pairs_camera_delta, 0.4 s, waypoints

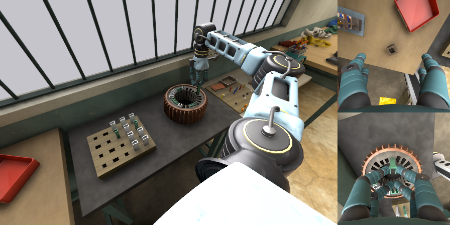R 141 -151 701, 1 72 70, 32 66 -68, 9, tips 19 -14 130, 19 11 131, -19 7 130, -19 -4 130. L -539 208 216, 0 69 72, 66 -55 52, 112, tips 19 66 131, 19 -66 131, -19 -66 131, -19 66 131. Base. Head -49 46. Camera 588, 0 -69 -72

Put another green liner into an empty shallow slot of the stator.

R: position x=+0 y=+5 z=+5 rotation rx=+0.0 ry=+0.0 rz=+0.1 grip=-9 thumb thumb_x=+0 thumb_y=+9 thumb_z=-3 index index_x=+0 index_y=-15 index_z=-7 middle middle_x=+0 middle_y=-13 middle_z=-6 ring ring_x=+0 ring_y=+13 ring_z=-7 | L: position x=+0 y=+0 z=+0 rotation rx=+0.1 ry=+0.0 rz=+0.0 | base forward=+0 left=+0 turn_left=+0.0 | head pan=+0.2 tilt=+0.0
